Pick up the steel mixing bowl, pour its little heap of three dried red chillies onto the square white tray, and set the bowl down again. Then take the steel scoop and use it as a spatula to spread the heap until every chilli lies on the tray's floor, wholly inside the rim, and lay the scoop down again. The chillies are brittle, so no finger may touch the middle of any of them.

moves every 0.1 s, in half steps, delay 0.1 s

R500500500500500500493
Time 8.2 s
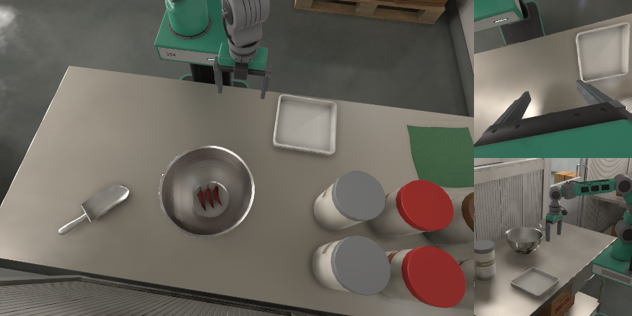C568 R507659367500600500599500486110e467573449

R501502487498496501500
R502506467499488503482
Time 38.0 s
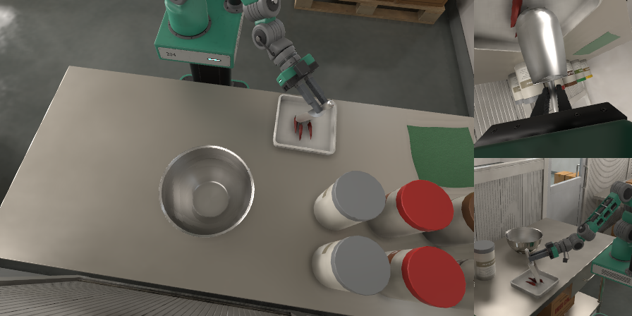C568 R565667359560531426579490560018e476580452

R456496492
R471478493
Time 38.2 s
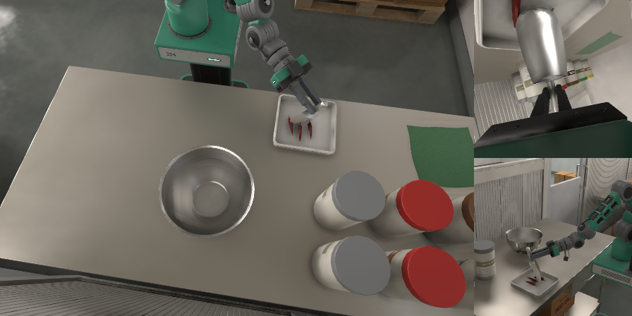C568 R560667358560531426579490560018e473579453

R489456498
R495430511
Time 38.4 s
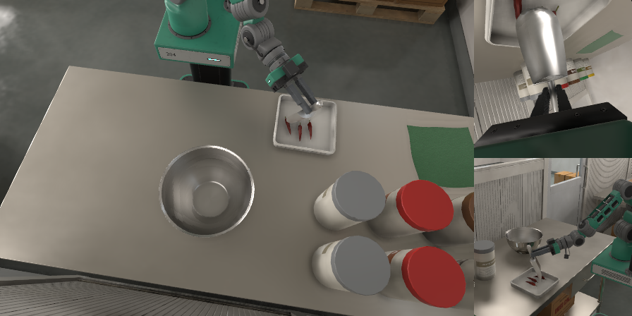C568 R559663358560531426579490560018e470578455

R494414519
R489422527
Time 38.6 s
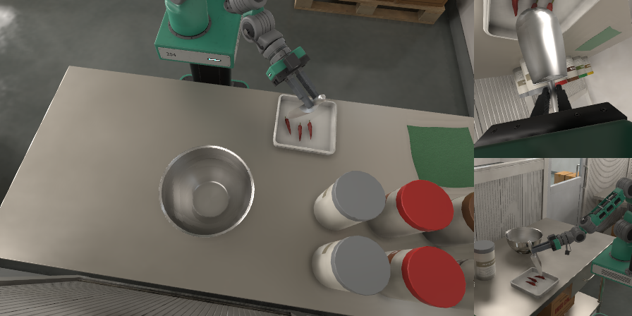C568 R558654359560531426579490560018e465575459

R489446530
R494472519
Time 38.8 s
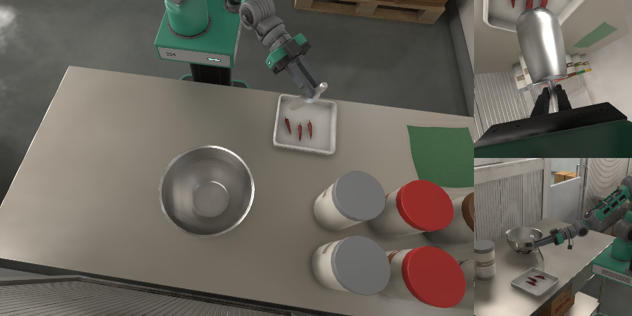C568 R557649362560531426579490560018e460574464

hold
R500498500
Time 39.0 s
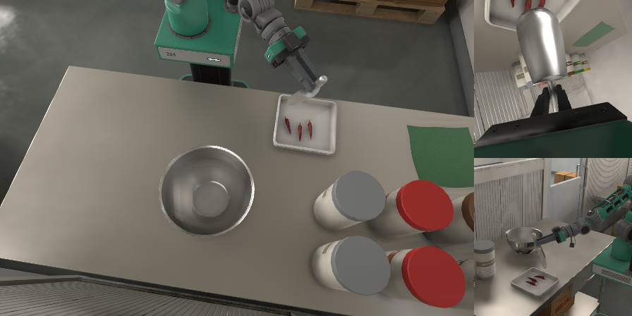C568 R557647363560531426579490560018e459574465

hold
hold
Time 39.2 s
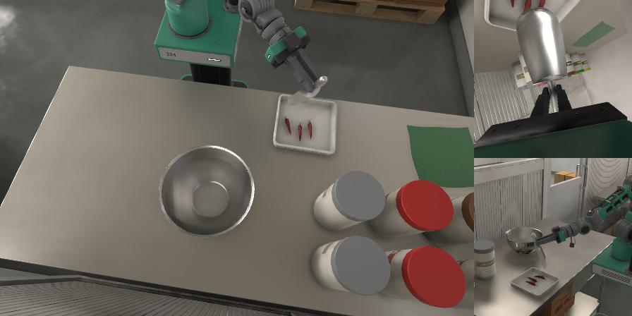C568 R557647363560531426579490560018e459574465

hold
R468502495500504500500
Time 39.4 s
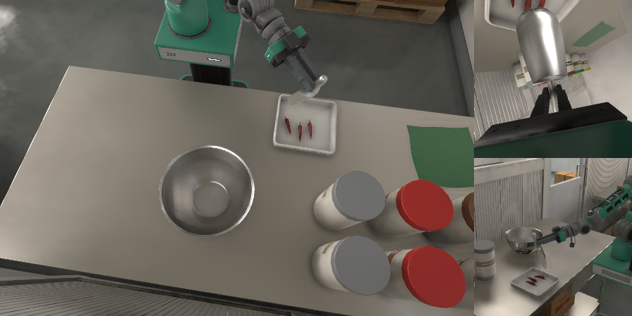C568 R557647363560531426579490560018e459574465

R433502490500508500500
R397504488500514500500
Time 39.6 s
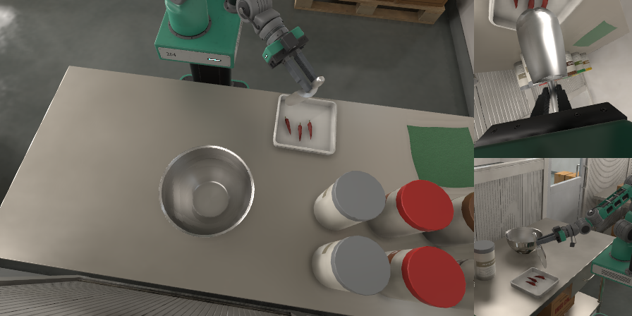C568 R551647363558531425581490558018e456574467

R378506484500518500500
R368508481500522500500
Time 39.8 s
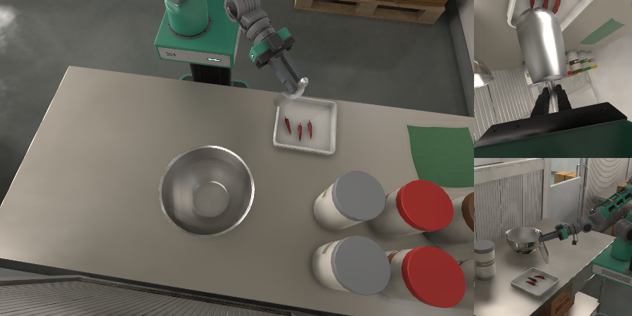C568 R539648361554531421584490554018e452574472

R363508477500526500500e473514557
R363508473500530500500e484514552
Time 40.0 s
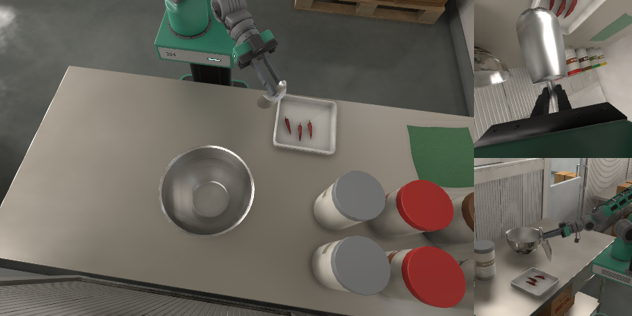C568 R525649359547530417588490547018e449575478

R363508470501532502500e497512546
R363506465501532502500
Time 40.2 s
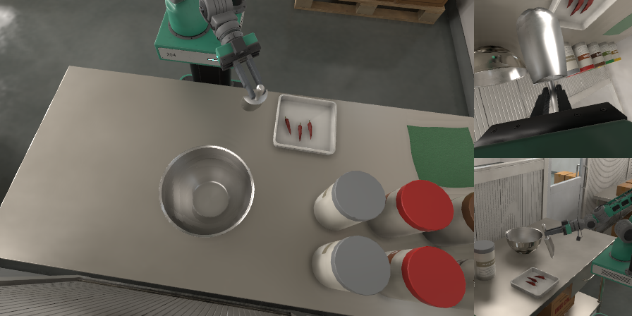C568 R511649356538531413592490537018e448577483

R362508461501534502500
R363508458502534499500e527492504
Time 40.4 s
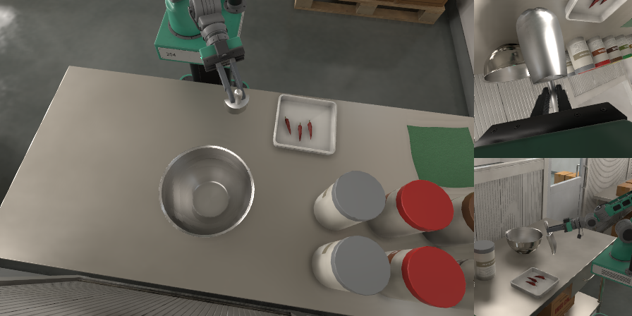C568 R498650352528531409596490527018e450577486

R365506454502536499500
R365508452503536501500
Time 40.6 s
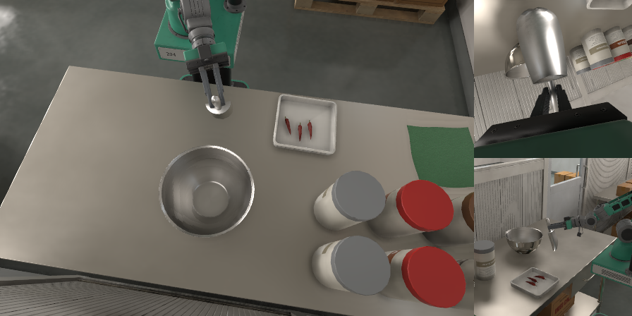C568 R484651348518531407598489515018e453576485

R367510448503536501500
R371508443504536499500
